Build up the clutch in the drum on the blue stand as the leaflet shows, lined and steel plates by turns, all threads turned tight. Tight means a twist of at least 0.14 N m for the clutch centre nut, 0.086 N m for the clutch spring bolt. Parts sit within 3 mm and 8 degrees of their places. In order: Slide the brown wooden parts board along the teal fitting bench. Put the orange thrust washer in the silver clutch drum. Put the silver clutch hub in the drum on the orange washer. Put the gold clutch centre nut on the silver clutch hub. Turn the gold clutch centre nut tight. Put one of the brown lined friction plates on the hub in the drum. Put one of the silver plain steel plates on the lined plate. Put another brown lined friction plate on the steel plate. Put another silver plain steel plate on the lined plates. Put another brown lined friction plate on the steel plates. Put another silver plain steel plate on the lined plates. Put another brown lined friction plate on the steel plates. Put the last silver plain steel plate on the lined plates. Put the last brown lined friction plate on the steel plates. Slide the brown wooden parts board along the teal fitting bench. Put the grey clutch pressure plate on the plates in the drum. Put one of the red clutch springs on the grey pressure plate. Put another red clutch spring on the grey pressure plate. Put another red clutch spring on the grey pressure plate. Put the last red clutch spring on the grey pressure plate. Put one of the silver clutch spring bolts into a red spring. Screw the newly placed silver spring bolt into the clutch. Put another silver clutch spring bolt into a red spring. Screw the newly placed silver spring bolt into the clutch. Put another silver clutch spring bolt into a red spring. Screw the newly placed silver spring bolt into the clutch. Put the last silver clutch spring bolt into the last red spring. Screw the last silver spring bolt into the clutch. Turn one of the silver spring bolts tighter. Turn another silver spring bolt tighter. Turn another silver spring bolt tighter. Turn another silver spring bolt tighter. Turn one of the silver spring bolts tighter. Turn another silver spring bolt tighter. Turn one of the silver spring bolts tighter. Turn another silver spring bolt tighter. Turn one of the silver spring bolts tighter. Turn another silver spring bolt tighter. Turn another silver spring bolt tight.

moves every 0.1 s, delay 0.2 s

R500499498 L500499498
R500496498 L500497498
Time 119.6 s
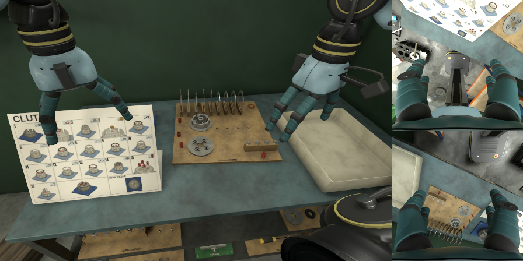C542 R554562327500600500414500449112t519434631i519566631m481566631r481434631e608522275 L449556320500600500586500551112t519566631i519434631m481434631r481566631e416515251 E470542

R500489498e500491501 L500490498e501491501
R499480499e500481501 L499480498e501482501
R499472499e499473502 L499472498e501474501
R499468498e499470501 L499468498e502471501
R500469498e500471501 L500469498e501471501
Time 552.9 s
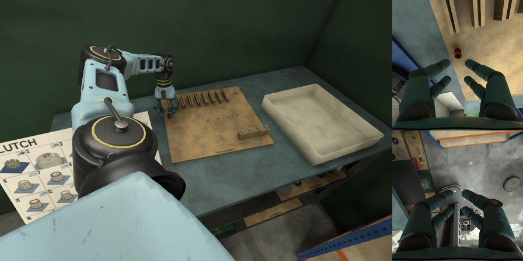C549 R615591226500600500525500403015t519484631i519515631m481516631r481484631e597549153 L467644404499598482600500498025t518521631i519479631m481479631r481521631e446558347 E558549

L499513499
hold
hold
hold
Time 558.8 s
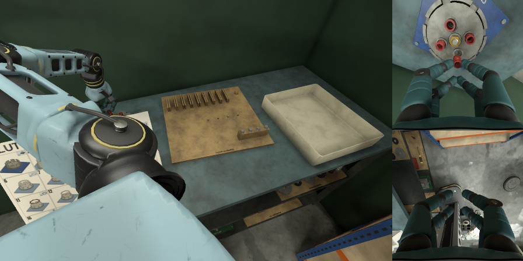C549 R616591227500600500525500403015t519484631i519515631m481516631r481484631e597549153 L407627392487599511436501423009t518512631i519487630m481494630r481504631e414540317 E558549

hold
L499500498499500499500
L499501498497500498500
L499502498496500497500
L499504498497500498500
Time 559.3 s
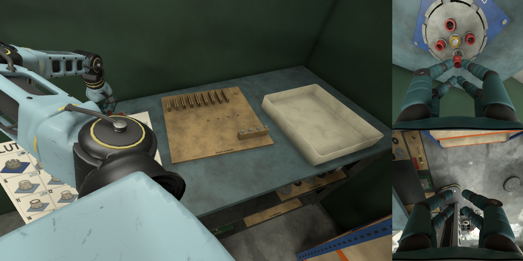C549 R616591227500600500525500403015t519484631i519515631m481516631r481484631e597549154 L407627392487599511436500423009t518512631i519487630m481494630r481504631e414541317 E558549

L499505499
L500506499
L500507499
L500507499
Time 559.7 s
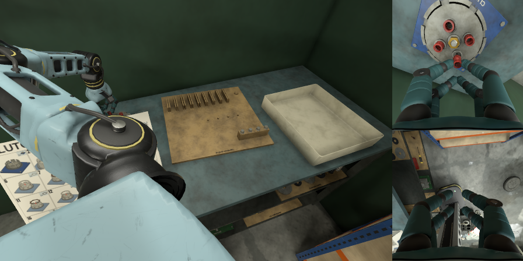C549 R616591227500600500525500403015t519484631i519515631m481516631r481484631e597549153 L407629392489599508436499423009t518512631i519487630m481494630r481504631e414542318 E558549

L500507499
L500507499
L500507498
L499507498
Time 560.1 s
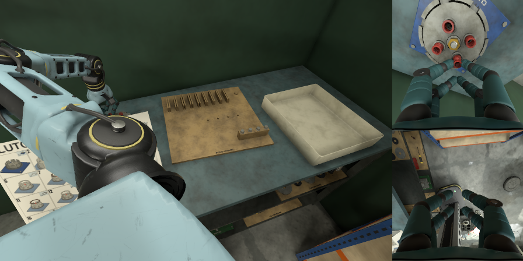C549 R616591227500600500525500403015t519484631i519515631m481516631r481484631e597549153 L407631392489599508436499423009t518512631i519487630m481494630r481504631e415543319 E558549

L499506498
hold
L500499499
hold
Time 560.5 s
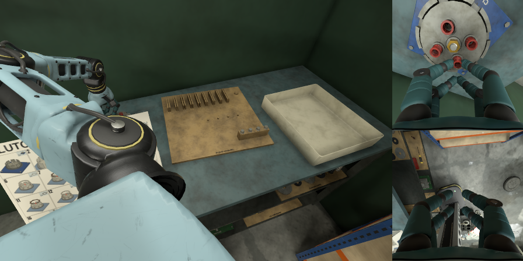C549 R616591227500600500525500403015t519484631i519515631m481516631r481484631e597549154 L407633392489599508436499423009t518512631i519487630m481494630r481504631e415543320 E558549

L499499499
hold
hold
hold
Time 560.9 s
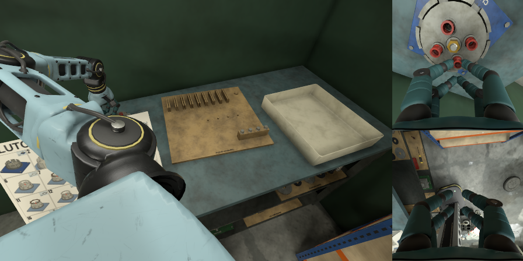C549 R616591227500600500525500403015t519484631i519515631m481516631r481484631e597549154 L407633392489599508436499423009t518512631i519487630m481494630r481504631e415543320 E558549

L500499499t500492497i500512495m500512494r500488494
Lt500497499i500505498m500505498r500495498
Lt500501500i500499500m500499500r500501500
L500497499t500503500i500497500m500497500r500503500
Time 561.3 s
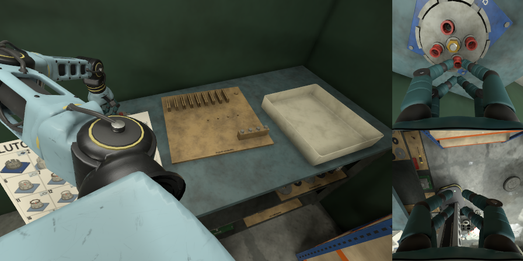C549 R616591227500600500525500403015t519484631i519515631m481516631r481484631e597549154 L407633392489599508436499423010t518512631i519487630m481493630r481505631e415543320 E558549

L500488499500501500500t500505500i500495500m500495500r500505500
L504478498500504500500t500502500i500499500r500506500
L516476497498516501500t500504500i500495500m500492500r500510500
L530479497496530502500t500502500i500499500m500493500r500509500
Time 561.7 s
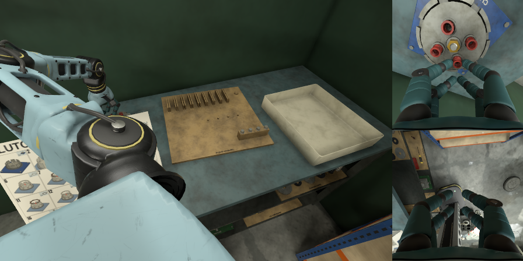C549 R616591227500600500525500403015t519484631i519515631m481516631r481484631e597549153 L407632392489599508436499423017t518516631i519483630m481490631r481508631e415542319 E558549

L544487497493544503500e502495501
L553494498492552504500r500504500e505499508
L557498499491556504500m500498500e507502512
L559500499491558504500e509504515
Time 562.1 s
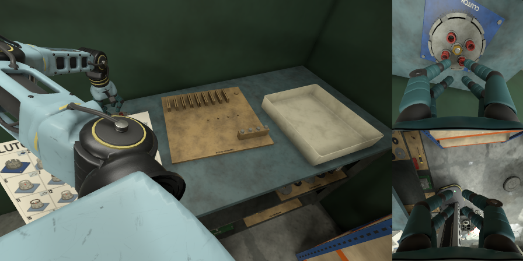C549 R616591227500600500525500403015t519484631i519515631m481516631r481484631e597549154 L416626392489599507415494447021t518519631i519481630m481483631r481517631e415539319 E558549

L559501499491559503500
L560500499491559502500i500500501
L559500499490559502500
L559501498490559502500
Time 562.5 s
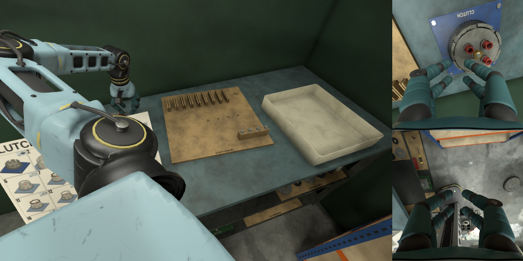C549 R615591227500600500525500403015t519484631i519515631m481516631r481484631e597549153 L434626392488599504401488507021t518519631i519481630m481482631r481518631e418540324 E558549

L559501498490559501500
L560501497491559500500e519513523
L560500496491559500500e520516523
L559500495491559499500
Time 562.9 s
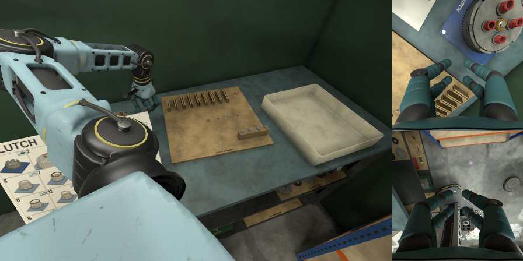C549 R615591227500600500525500403015t519484631i519515631m481516631r481484631e597549153 L453626392488599501425490565021t518519631i519481631m481481631r481518631e424543331 E558549

L559500494491559499500
L558501493490559499500
L559501491490559499500
L559500490490559498500
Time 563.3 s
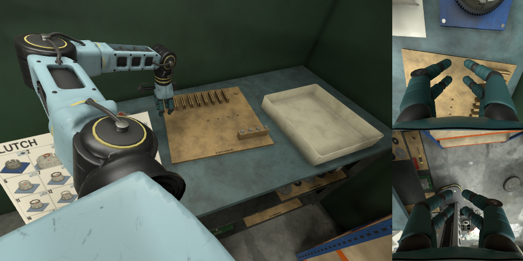C549 R615591226500600500525500403015t519484631i519515631m481516631r481484631e597549153 L471627390488599498479499598021t518519631i519481631m481481631r481519631e431548338 E558549

L558500489491559498500
L558500488491559497500
L557501486491559497500
L558502485490559496500
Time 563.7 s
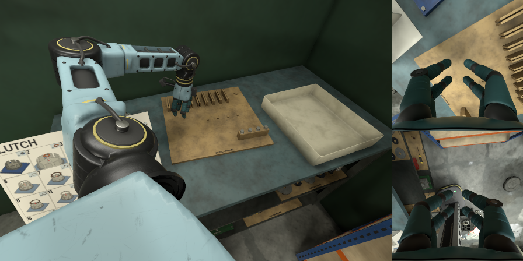C549 R615591226500600500525500403015t519484631i519515631m481516631r481484631e596549153 L489627388487599495540510591021t518519631i519481631m481481631r481519631e440552344 E558549

L558503484490559496500
L558503484490559496500
L558504484490559495500
L557505483490558495500e547514509
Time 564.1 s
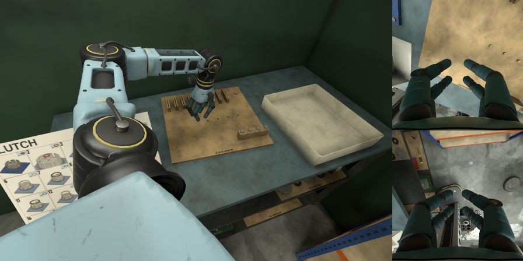C549 R615591226500600500525500403015t519484631i519515631m481516631r481484631e596549153 L507628384487599493587515548021t518519631i519481631m481481631r481519631e452558349 E558549

L558506483490558494500e550512507
L557507483490558494500e551511504
L556507485490556494500e553510501
L551507487491553494500
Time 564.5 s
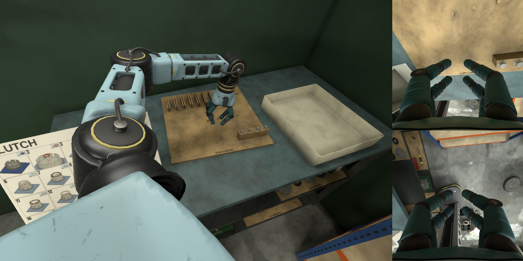C549 R615591226501600500525500403015t519484631i519515631m481516631r481484631e596549153 L525630379486599490598512486021t518519631i519481631m481481631r481519631e466562352 E558549

L543505489493544494500
L532503492495533495500
L519502495497521497500
L509501497
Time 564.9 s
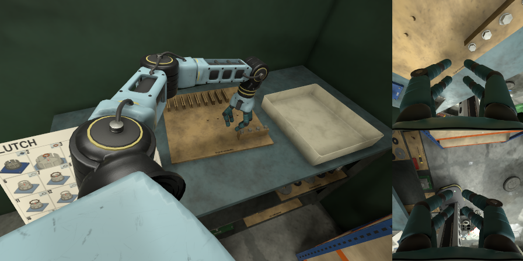C549 R615591226500600500525500403015t519484631i519515631m481516631r481484631e596549153 L540632375486598487577503437021t518519631i519481631m481481631r481519631e480564351 E558549

hold
L500499499500501499500
hold
hold
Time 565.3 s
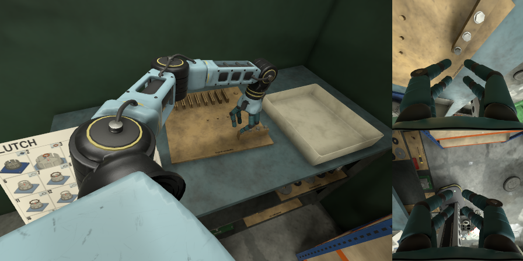C549 R615591226500600500525500403015t519484631i519515631m481516631r481484631e596549153 L544632375486598487568500427021t518519631i519481631m481481631r481519631e483565351 E558549

L499507500
L500515500
L500521500
L500522500
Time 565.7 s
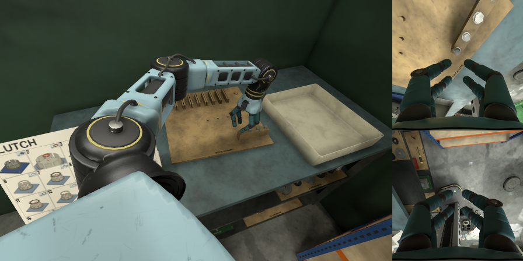C549 R615591226500600500525500403015t519484631i519515631m481516631r481484631e596549153 L544633375486598487568500427021t518519631i519481631m481481631r481519631e483565351 E558549

L499521500
L499518499
L499512499
hold
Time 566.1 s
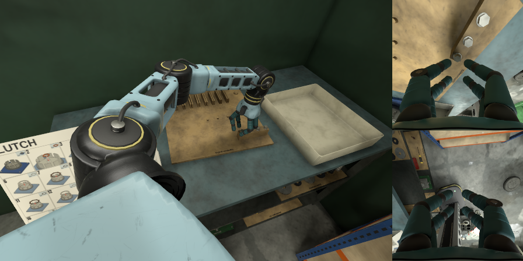C549 R615591226500600500525500403015t519484631i519515631m481516631r481484631e596549153 L544640375486598487568500427021t518519631i519481631m481481631r481519631e484568350 E558549

hold
hold
Lt500495500i500506500m500504500r500495500
hold
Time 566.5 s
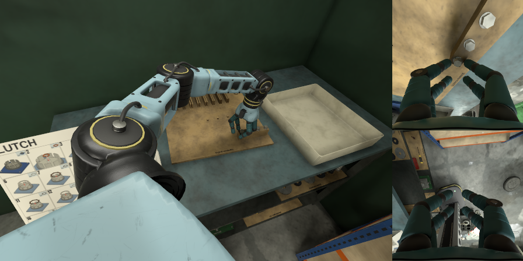C549 R615591226500600500525500403015t519484631i519515631m481516631r481484631e596549153 L544642375486598487568500427021t518519631i519481631m481481631r481519631e485569350 E558549

Lt500495500i500506500m500504500
Lt500495500m500504500r500495500
Lt500499499i500501499m500504500r500495500
Lt500500499m500504500r500495500
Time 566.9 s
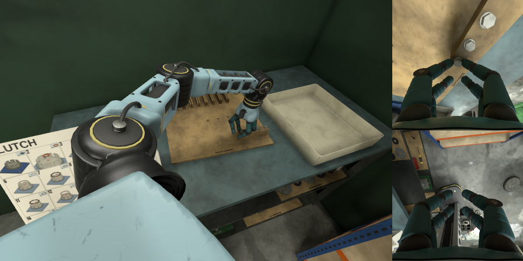C549 R615591226500600500525500403015t519484631i519515631m481516631r481484631e596549153 L544642375486598487568500427014t518515632i519485632m481485631r481514631e485569350 E558549

Lm500504500r500495500
Lm500504500r500495500
Lm500504500r500495500
Lm500504500
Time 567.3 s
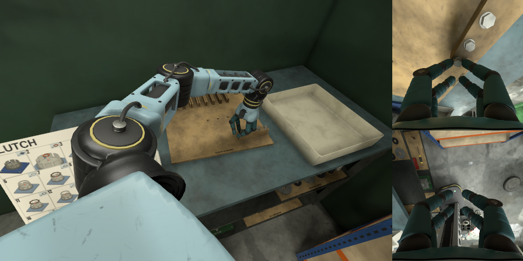C549 R615591226500600500525500403015t519484631i519515631m481516631r481484631e596549153 L544642375486598487568500427014t518515631i519484631m481489631r481509631e485569350 E558549

Lm500504500
Lt500497499i500507498m500505498r500494497
Lt500489496i500518493m500516492r500483491
Li500519492m500516491r500482490
hold
Lt500486494i500522489m500519489r500480488
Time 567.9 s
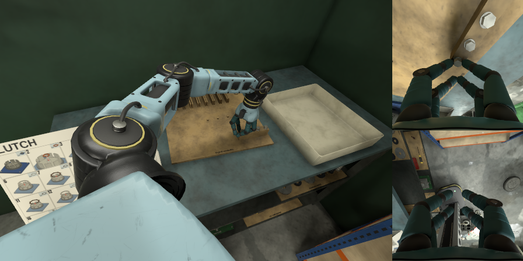C549 R615591226500600500525500403015t519484631i519515631m481516631r481484631e596549153 L544642375486598487568500427014t518515631i519485631m481494630r481504631e485569350 E558549

Lt500484493i500526487m500522487r500477486
Lt501482491i500529484m500525484r500474483
Lt501480489i500532481m500528481r500471480
L500499499500500500500t501477488i500535478m500530478r500469477
Li500536477m500531477r500468475
Lr500468476
Li500536478m500530478r500469477
Lt501483492i500528485m500522486r500478485
L500498499t501495497i500511495m500503496r500498496
Lt501503500i500498499m500489500r500513500
Lt501505501i500496500m500488501r500514501
hold
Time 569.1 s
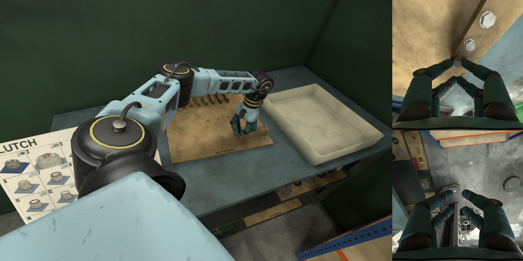C549 R615591226500600500525500403015t519484631i519515631m481516631r481484631e596549153 L544643375486598487568500426014t518514630i519485631m481493629r481505630e485569349 E558549

L499497499t500503501
L498489499i500499500
L498480499
L499473499
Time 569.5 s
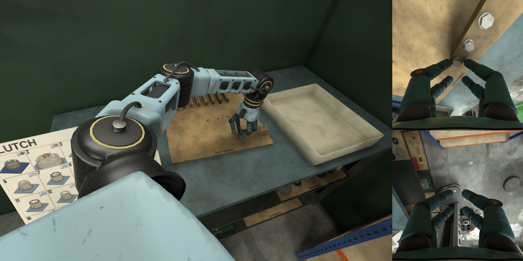C549 R615591226500600500525500403015t519484631i519515631m481516631r481484631e596549153 L544642375486598487568500427021t519519631i519481631m481483631r481517631e485568350 E558549

L499472499
L499478499
hold
hold
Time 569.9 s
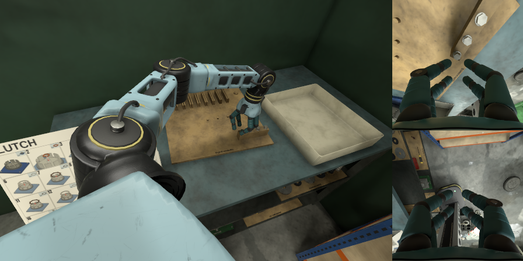C549 R615591226500600500525500403015t519484631i519515631m481516631r481484631e596549153 L544635375486598487568500427021t519519631i519481631m481482631r481518631e483565351 E558549

hold
hold
hold
L500507499
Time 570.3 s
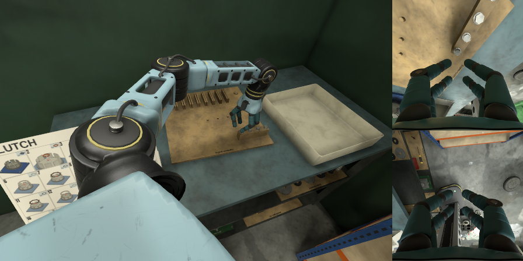C549 R615591226500600500525500403015t519484631i519515631m481516631r481484631e596549153 L544632375486598487568500427021t519519631i519481631m481482631r481518631e483565351 E558549

L500515500
L499520500
L499521500500499500500
L499520499
L499517499
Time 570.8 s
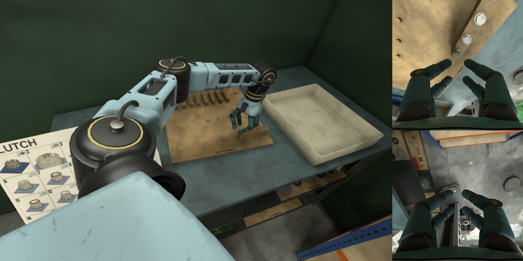C549 R615591226500600500525500403015t519484631i519515631m481516631r481484631e596549153 L544637375486598487568500427021t519519631i519481631m481482631r481518631e484567350 E558549

L499512499
hold
hold
hold
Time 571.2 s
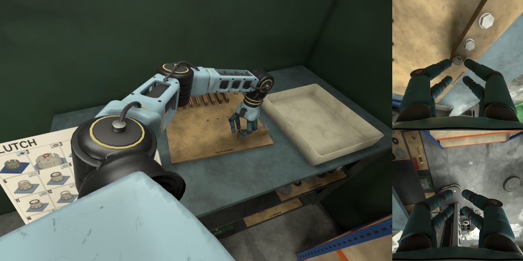C549 R615591226500600500525500403015t519484631i519515631m481516631r481484631e596549153 L544642375486598487569500427021t519519631i519481631m481482631r481518631e485569349 E558549

hold
Lt500494500i500505500m500504500r500495500
hold
Lm500504500
Lt500499499i500505500m500504500r500495500
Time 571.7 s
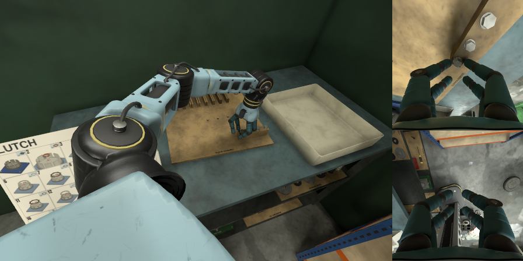C549 R615591226500600500525500403015t519484631i519515631m481516631r481484631e596549153 L544642375486598487569500427017t519516631i519483631m481483631r481516631e485569349 E558549

Lt500499499i500500499m500504500r500495500
Lm500504500r500495500
Lt500499500i500500499m500504500r500495500
Lm500504500r500495500
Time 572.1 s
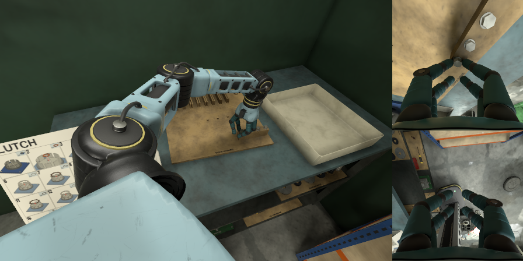C549 R615591226500600500525500403015t519484631i519515631m481516631r481484631e596549153 L544642375486598487569500427015t519515631i519485631m481488631r481511631e485569350 E558549

Li500499500m500504500r500495500
Lm500504500
Lm500505500
Lt500490496i500513495m500512494r500487493
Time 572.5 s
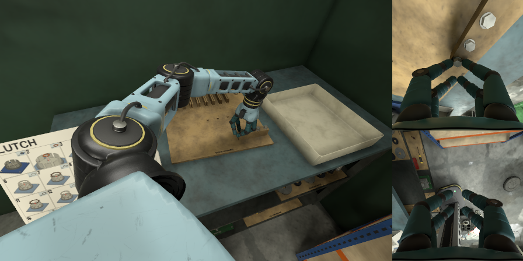C549 R615591226500600500525500403015t519484631i519515631m481516631r481484631e596549153 L544642375486598487569500427015t519515631i519484631m481492631r481506632e485569350 E558549

Lt500481491i500526487m500524484r500475483
Lt500475486i500534479m500532475r500466474
Li500530482m500531477
Lr500468476
hold
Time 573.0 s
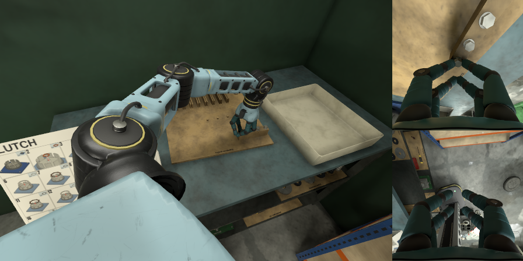C549 R615591226500600500525500403015t519484631i519515631m481516631r481484631e596549153 L544642375486598486568500427008t518514631i519489629m481494630r481504630e485569350 E558549

hold
L499487500
L499474500
L498456500501498500500
L494444499502494501500t500481491i500527484m500528481r500471480
L484438502503485502500t500479489i500531480m500531477r500468476
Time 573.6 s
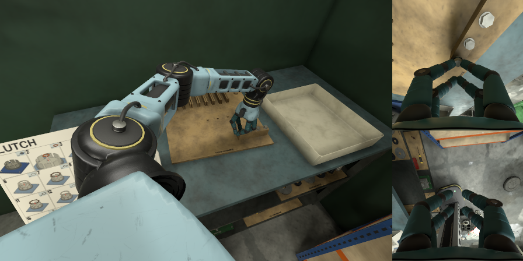C549 R615591226500600500525500403015t519484631i519515631m481516631r481484631e596549153 L544638375486598487569500427006t519511629i519489629m481494630r481504630e483567350 E558549

L474440505505474503500
L462454508507461505500
L452469511509451506500
L447483513510445506500
